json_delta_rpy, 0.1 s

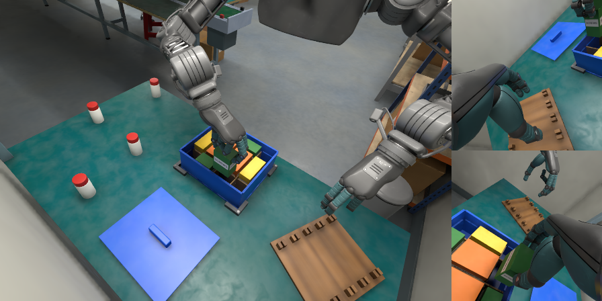R 550 6 179, 0 0 -100, 16 99 0, 51, tips 15 12 125, 24 78 125, 7 78 125, -10 43 56. L 535 296 178, 0 0 -100, -90 44 0, 70, tips 15 -4 124, 24 -89 126, 7 -89 126, -10 -40 66. Base. Camera 922 167 630, -61 -27 -74, -48 87 8

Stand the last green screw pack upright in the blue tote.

{"right": {"position": {"x": -0.8, "y": 1.1, "z": -3.4}, "rotation": {"roll": -0.5, "pitch": -1.0, "yaw": 0.5}, "grip": 0.38}}
